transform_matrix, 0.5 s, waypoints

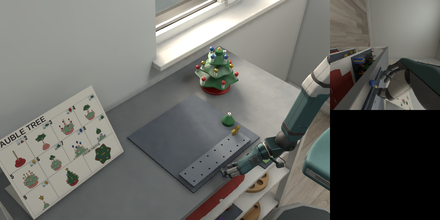R 328 389 44, 70 22 -67, -13 97 19, 24, tips 15 27 124, 24 66 125, 6 67 126. Camera -146 1190 1195, 52 -52 -68, -71 -71 0
matrix: -0.698 -0.126 0.705 0.328 0.050 0.973 0.224 0.389 -0.714 0.192 -0.673 0.044; gripper: 0.024; thumb: 0.015 0.027 0.124; index: 0.024 0.066 0.125; middle: 0.006 0.067 0.126

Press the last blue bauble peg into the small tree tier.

matrix: -0.698 -0.124 0.705 0.327 0.052 0.973 0.223 0.392 -0.714 0.192 -0.673 0.015; index: 0.024 0.067 0.126
